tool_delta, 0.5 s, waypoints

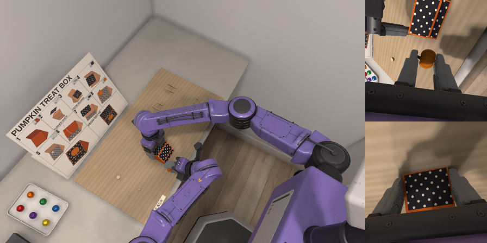R -27 1044 411, 18 98 -10, 49 0 87, 76. L 32 992 315, -56 77 30, 73 63 -26, 29. Base. Camera 1074, 7 88 46, 100 -8 0

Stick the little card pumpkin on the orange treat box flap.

R500500500500500500494 L556493526516509515494 B500500500
